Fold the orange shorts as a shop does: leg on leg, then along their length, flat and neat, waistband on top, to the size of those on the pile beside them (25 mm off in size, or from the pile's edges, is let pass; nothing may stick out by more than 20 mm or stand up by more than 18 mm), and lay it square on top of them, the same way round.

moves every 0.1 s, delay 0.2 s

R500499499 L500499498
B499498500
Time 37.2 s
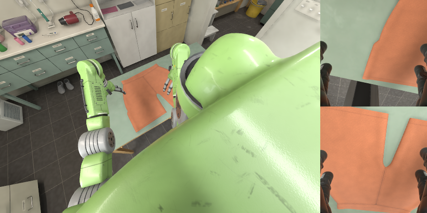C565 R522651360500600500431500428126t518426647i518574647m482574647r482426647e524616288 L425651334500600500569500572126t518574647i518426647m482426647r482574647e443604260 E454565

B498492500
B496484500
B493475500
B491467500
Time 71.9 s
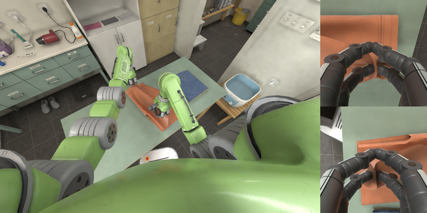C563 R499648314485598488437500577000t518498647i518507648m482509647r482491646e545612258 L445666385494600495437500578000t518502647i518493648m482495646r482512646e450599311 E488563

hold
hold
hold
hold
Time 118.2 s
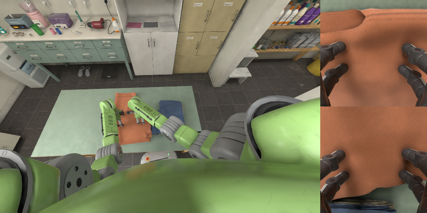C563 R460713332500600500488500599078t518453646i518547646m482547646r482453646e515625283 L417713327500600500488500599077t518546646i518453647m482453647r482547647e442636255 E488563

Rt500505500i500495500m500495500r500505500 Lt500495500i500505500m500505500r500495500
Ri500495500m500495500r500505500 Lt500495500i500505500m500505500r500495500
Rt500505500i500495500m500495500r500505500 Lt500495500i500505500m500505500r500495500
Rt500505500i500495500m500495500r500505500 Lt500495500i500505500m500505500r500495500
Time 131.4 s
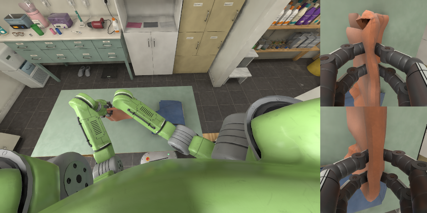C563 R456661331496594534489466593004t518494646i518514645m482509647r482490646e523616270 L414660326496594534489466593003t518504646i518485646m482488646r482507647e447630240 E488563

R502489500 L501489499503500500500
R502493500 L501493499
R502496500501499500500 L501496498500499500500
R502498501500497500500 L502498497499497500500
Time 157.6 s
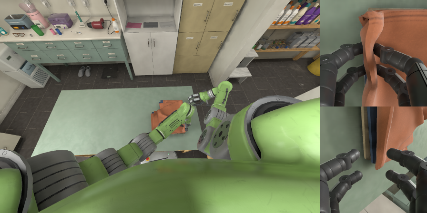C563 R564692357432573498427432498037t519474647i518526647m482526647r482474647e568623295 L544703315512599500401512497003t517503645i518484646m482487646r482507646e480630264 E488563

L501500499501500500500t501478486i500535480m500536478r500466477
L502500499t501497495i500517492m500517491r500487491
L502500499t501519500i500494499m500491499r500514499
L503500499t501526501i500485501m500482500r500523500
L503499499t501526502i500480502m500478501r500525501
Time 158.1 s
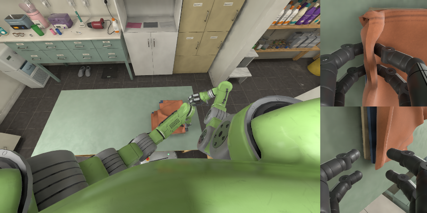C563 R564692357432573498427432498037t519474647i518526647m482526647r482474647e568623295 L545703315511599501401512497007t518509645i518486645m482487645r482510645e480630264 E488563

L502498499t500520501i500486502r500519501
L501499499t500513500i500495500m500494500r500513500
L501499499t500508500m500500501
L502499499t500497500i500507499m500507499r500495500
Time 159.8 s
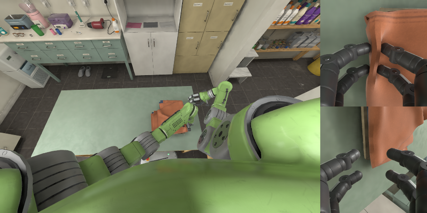C563 R563692357432573498427432498037t519474647i518526647m482526647r482474647e568623295 L549702315512599501401512497011t518516645i518488645m482487645r482513645e483628265 E488563

L498500499i500499501
Lm500499500
L498499499
Lr500501500
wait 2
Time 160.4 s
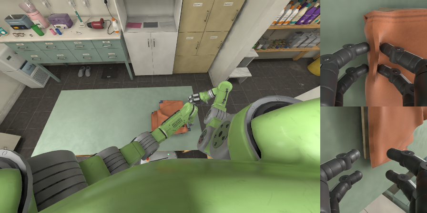C563 R563692357432573498427432498037t519474647i518526647m482526647r482474647e568623295 L548702315512599501401512497014t518516646i518486646m482485646r482514646e482628265 E488563

L503499499500500499500
L507497499
L510496499500500498500i500499500
L511495499
L509492499500500498500
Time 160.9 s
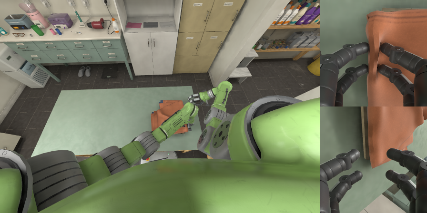C563 R563692357432573498427432498037t519474647i518526647m482526647r482474647e568623295 L551702315513599500401513497014t518516646i518486646m482485646r482515646e484628266 E488563

L506489499500500498500
L502486499500500498500
L500484499500500498500
L499484499500500498500t500503501i500495501m500495501r500504501
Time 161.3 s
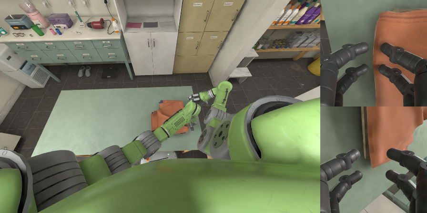C563 R563692357432573498427432498037t519474647i518526647m482526647r482474647e568623295 L554699315515599500401515497015t518516646i518486646m482485646r482515646e485627266 E488563

L499484499500500498500t500508501i500490501m500490501r500510501
L499485499t500514500i500485500m500485500r500515500
L500486499500500499500t500512500i500487500m500487500r500513500
L500488499500500499500t500507500m500492500
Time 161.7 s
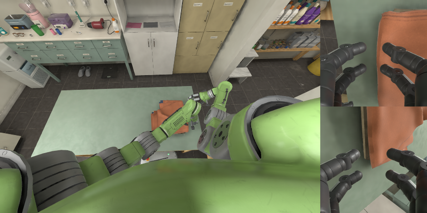C563 R563692357432573498427432498037t519474647i518526647m482526647r482474647e568623295 L554691315518598500402518497030t518524647i518477647m482477647r482523647e483627265 E488563

L499490499
L499493499500500499500
hold
hold
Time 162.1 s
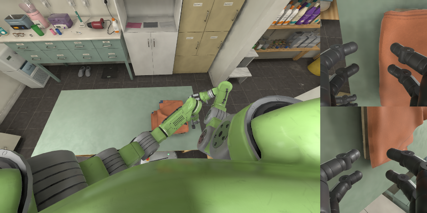C563 R563692357432573498427432498037t519474647i518526647m482526647r482474647e568623295 L554688315519598500402519497045t518531647i518469647m482470647r482531647e482627265 E488563

hold
L490495498
L480491496
L471489495
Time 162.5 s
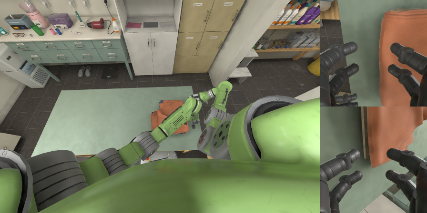C563 R563692357432573498427432498037t519474647i518526647m482526647r482474647e568623295 L554687315520598500402520497045t518531647i518469647m482469647r482531647e483627265 E488563

L469488495
L466487495
L465486494
L462488494
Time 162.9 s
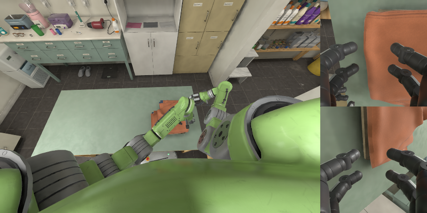C563 R563692357432573498427432498037t519474647i518526647m482526647r482474647e568623295 L543683314520598501402520497045t518531647i518469647m482469647r482531647e475630261 E488563

L461490494
L460494494
L461495494
L463496494
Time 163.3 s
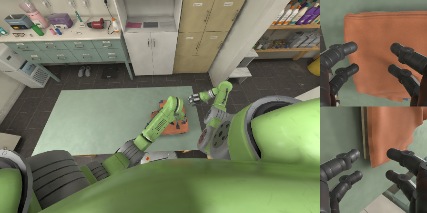C563 R563692357432573498427432498037t519474647i518526647m482526647r482474647e568623295 L527678312520598501402520497045t518531647i518469647m482469647r482531647e466632255 E488563

L465497495
L469498495
L474497496
L484498497
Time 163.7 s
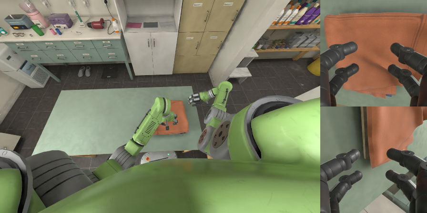C563 R564692357432573498427432498037t519474647i518526647m482526647r482474647e569623295 L512676310520598501402520497045t518531647i518469647m482469647r482531647e456634248 E488563

hold
hold
hold
hold
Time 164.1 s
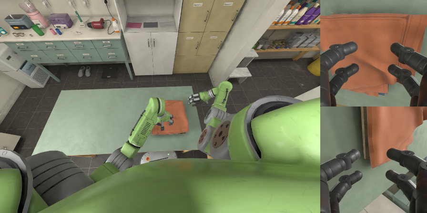C563 R564692357432573498427432498037t519474647i518526647m482526647r482474647e569623295 L508676309520598500402520497045t518531647i518469647m482469647r482531647e455634246 E488563

L489501499500503500500
L478502499501506500500
L471502499501508500500
L469502499500508500500
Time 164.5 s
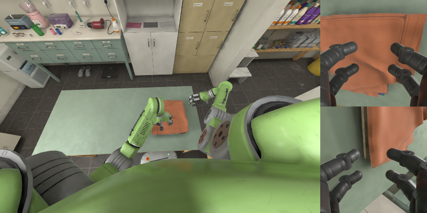C563 R563692357432573498427432498037t519474647i518526647m482526647r482474647e568623295 L504677309520598500402520501045t518531647i518469647m482469647r482531647e453634245 E488563

L466502500500509500500
L464503500500509501500
L463504500500510501500
L462504500500511501500
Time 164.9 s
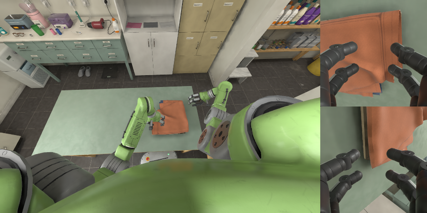C563 R564692357432573498427432498037t519474647i518526647m482526647r482474647e569623295 L492677310520598498403521512045t518531647i518469647m482469647r482531647e451633242 E488563

L463505501500512501500
L465506501500513501500
L468506502500514501500
L469507502500514501500
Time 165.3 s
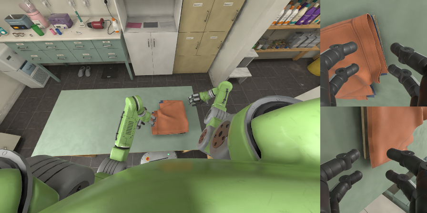C563 R564692357432573498427432498037t519474647i518526647m482526647r482474647e569623295 L476680310519598494407520529045t518531647i518469647m482469647r482531647e449632239 E488563

Re500501501 L469507503500514501500e499492505
L471506502500513500500
L473505502500512500500
L474505502501511501500
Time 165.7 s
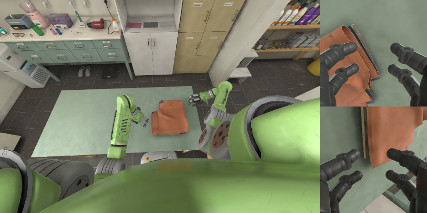C563 R564692357432573498427432498037t519474647i518526647m482526647r482474647e569624295 L465683311518598491413520545045t518531647i518469647m482469647r482531647e448631240 E488563

L477505502501510501500
L480504501500509501500
L487502500500506501500
hold
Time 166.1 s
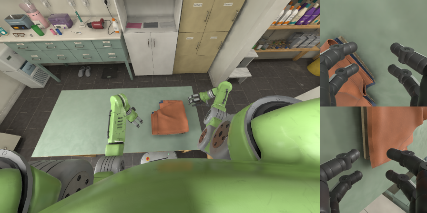C563 R564692357432573498427432498037t519474647i518526647m482526647r482474647e569624295 L455685313516598488421520558045t518531647i518469647m482469647r482531647e448629242 E488563

hold
hold
hold
B499501500
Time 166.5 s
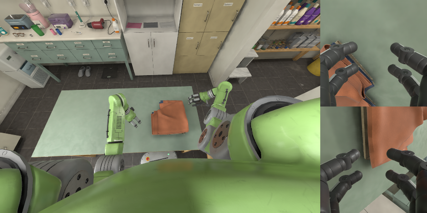C563 R564692357432573498427432498037t519474647i518526647m482526647r482474647e569624295 L453685313515598488423520561045t518531647i518469647m482469647r482531647e448628243 E488563

B495508500
B488521501
B480535501
B475542501
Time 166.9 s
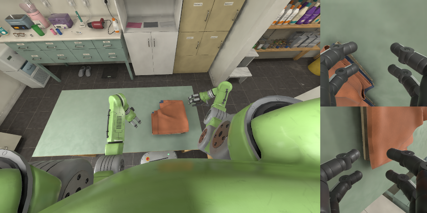C563 R563693356431573498427431498037t519474647i518526647m482526647r482474647e568624294 L452686312515598487423519561045t518531647i518469647m482469647r482531647e447628243 E488563

B476540501
B481532501
B491517500
hold
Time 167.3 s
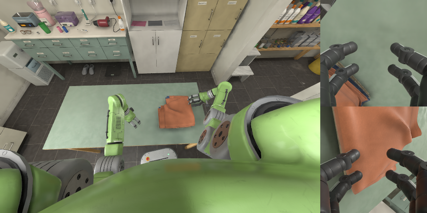C563 R564691357432573498427432498037t519474647i518526647m482526647r482474647e571625297 L453685313516598488423520561045t518531647i518469647m482469647r482531647e451629245 E488563

hold
hold
hold
hold
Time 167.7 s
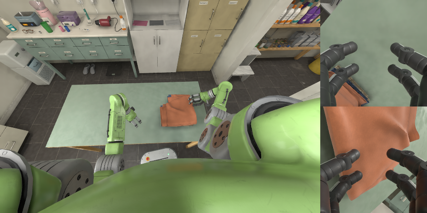C563 R564693357432573498427431498037t519474647i518526647m482526647r482474647e569624295 L453685313515598488423519561045t518531647i518469647m482469647r482531647e447628243 E488563

hold
hold
hold
hold
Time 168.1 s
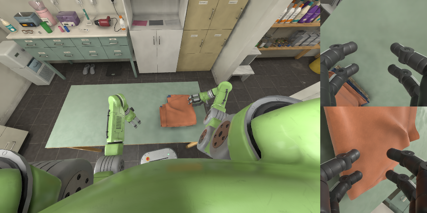C563 R564692357432573498427432498037t519474647i518526647m482526647r482474647e569624295 L453685313515598488423520561045t518531647i518469647m482469647r482531647e448629244 E488563

hold
R495498496500500497500t500496500i500504500m500504500r500496500
R487494492501500494500m500505500r500495500
R481492489501500492500t500496500i500504500
